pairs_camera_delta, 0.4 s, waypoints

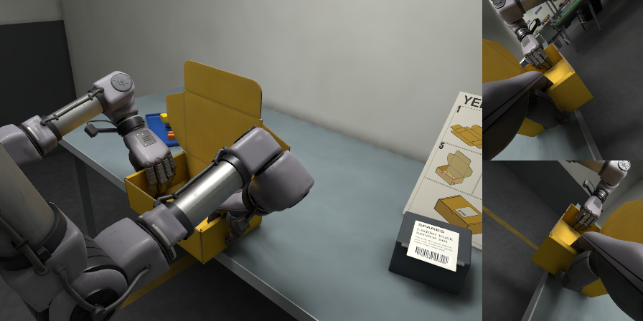R -29 152 762, -6 82 57, -71 -44 56, 5, tips 16 39 122, 21 58 125, 5 59 124, -12 60 122, -31 61 109. L -210 66 914, 7 89 45, -72 -27 64, 4, tips 16 -41 123, 22 -59 125, 5 -60 125, -12 -61 122, -31 -63 109. Base. Camera 1317, 4 -88 -47

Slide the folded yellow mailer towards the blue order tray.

R: position x=+6 y=-10 z=+4 rotation rx=-2.1 ry=-0.5 rz=+0.9 grip=-5 thumb thumb_x=+2 thumb_y=+14 thumb_z=-5 index index_x=-1 index_y=-12 index_z=-4 middle middle_x=+0 middle_y=-5 middle_z=-2 ring ring_x=+0 ring_y=-5 ring_z=-2 little little_x=+0 little_y=-1 little_z=+0 | L: position x=+5 y=-8 z=+5 rotation rx=-1.9 ry=-0.5 rz=+1.0 grip=-4 thumb thumb_x=+2 thumb_y=-16 thumb_z=-7 index index_x=-1 index_y=+11 index_z=-4 middle middle_x=+0 middle_y=+7 middle_z=-3 ring ring_x=+0 ring_y=+2 ring_z=-1 little little_x=-4 little_y=+1 little_z=+0 | base forward=+0 left=+0 turn_left=+0.0
